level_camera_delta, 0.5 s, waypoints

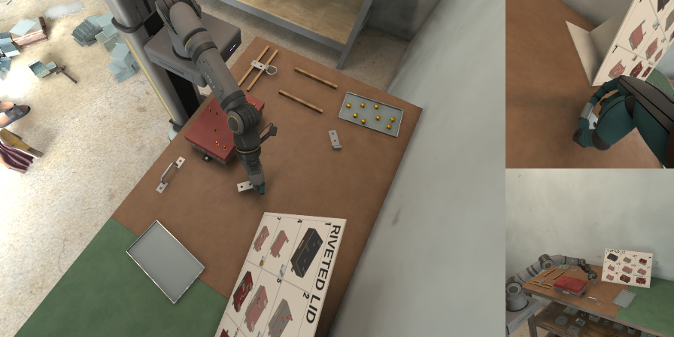R 6 673 205, -1 100 -1, 20 0 -98, 11, tips 15 23 90, 16 55 92, 5 37 54. Base. Camera 702, -1 94 35, 100 1 0

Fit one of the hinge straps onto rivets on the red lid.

R446408559501563512489t501514494i501486493m500501499 B500500500
